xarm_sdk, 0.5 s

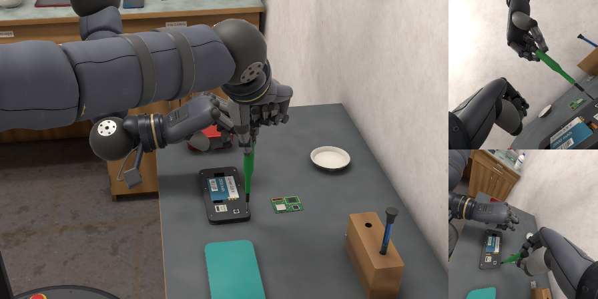R 496 -150 1022, 3 2 -100, 25 97 3, 2, tips 16 35 124, 17 59 125, 6 45 63, -10 43 56, -22 42 50. L 484 -37 959, 84 25 -49, -51 3 -86, 0, tips 21 -44 80, 18 -48 125, 6 -43 74, -10 -40 67, -22 -39 60. Base. Camera 509 -868 1489, -6 83 -56, 100 7 -1
right.set_servo_cartesian([495.7, -150.0, 1022.4, 178.1, 1.5, 165.3])
right.set_gripper_position(18)
right.move_thumb(16.5, 34.9, 123.9)
right.move_index(16.7, 58.6, 124.9)
right.move_middle(6.4, 45.1, 63.0)
right.move_ring(-10.3, 43.0, 55.8)
right.move_little(-22.1, 42.1, 50.4)
left.set_servo_cartesian([484.4, -37.3, 958.9, -119.6, 8.5, -78.5])
left.set_gripper_position(0)
left.move_thumb(20.9, -44.3, 80.4)
left.move_index(17.6, -47.9, 124.6)
left.move_middle(6.0, -43.4, 74.3)
left.move_ring(-10.1, -39.8, 66.6)
left.move_little(-22.3, -38.7, 59.9)
base.move(0.0, 0.0, 0.0)

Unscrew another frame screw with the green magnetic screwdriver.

right.set_servo_cartesian([494.0, -150.4, 1026.2, 177.9, 1.2, 157.7])
right.set_gripper_position(0)
right.move_thumb(19.6, 61.0, 112.8)
right.move_index(20.5, 33.2, 112.8)
right.move_middle(6.3, 45.1, 63.0)
right.move_ring(-10.6, 42.4, 55.6)
right.move_little(-21.7, 42.2, 50.4)
left.set_servo_cartesian([485.2, -37.3, 958.5, -119.7, 8.6, -78.5])
left.move_thumb(21.0, -44.0, 79.8)
left.move_index(17.2, -47.6, 124.3)
left.move_middle(6.0, -43.2, 74.8)
left.move_ring(-10.1, -39.9, 66.5)
left.move_little(-22.1, -38.9, 60.0)
base.move(0.2, 0.0, 0.0)
